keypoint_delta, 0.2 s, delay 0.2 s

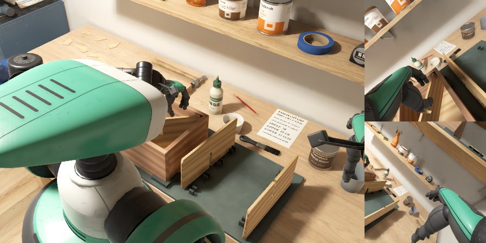R 336 548 534, 9 94 32, 31 -33 89, 96, tips 15 -12 123, 21 106 124, 4 106 125, -13 107 122, -28 104 102. L -18 827 1000, 8 100 0, -67 5 -74, 38, tips 14 -21 124, 23 -73 126, 6 -73 125, -10 -40 66, -21 -39 59. Base. Camera 1062, 0 66 75, 100 0 0

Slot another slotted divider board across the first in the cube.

R500500500t500500500i500500500 L540500492480499519511500471t500500500i500500500m500500500r500500500l501500500 B500500500
